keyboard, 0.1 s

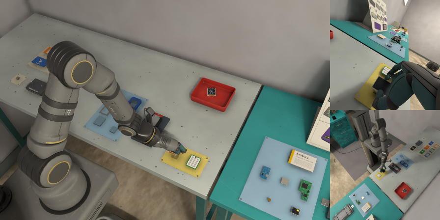R -26 928 593, 19 94 28, 87 -2 -50, 18, tips 14 17 91, 14 59 92, 5 37 55. Base. Camera 962, -5 77 64, 100 7 0

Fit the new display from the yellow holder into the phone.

> a8 r8 w13 x15
